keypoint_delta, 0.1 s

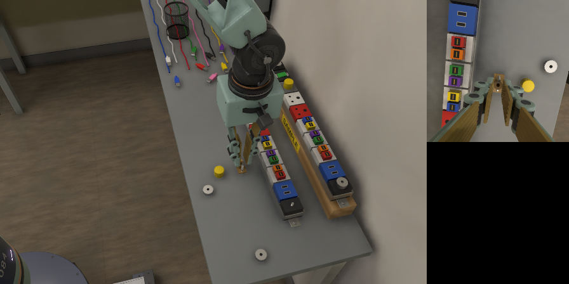R 79 763 564, 0 100 0, -97 0 -25, 16. Base. Camera 817, 1 78 62, 100 -1 0

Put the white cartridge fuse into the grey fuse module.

R500503500500500500500500500 B500500500
